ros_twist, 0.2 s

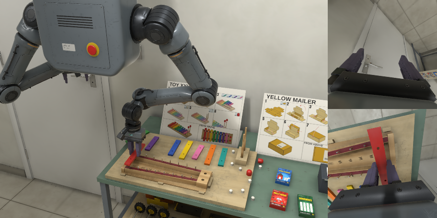R 115 -71 97, -1 0 -100, 0 100 0, 25. L 347 365 313, 39 27 -88, -57 82 0, 94. Base. Camera -972 -651 944, 83 33 -46, 36 -93 -3

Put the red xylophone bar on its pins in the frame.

right_twist: {linear: {x: -0.036, y: 0.007, z: -0.024}, angular: {x: 0.00, y: 0.00, z: 0.00}}
right_gripper: {position: 0.000}
left_twist: {linear: {x: 0.000, y: 0.000, z: 0.000}, angular: {x: 0.00, y: 0.00, z: 0.00}}
left_gripper: {position: 0.094}
cmd_vel: {linear: {x: 0.000, y: 0.000}, angular: {z: 0.00}}
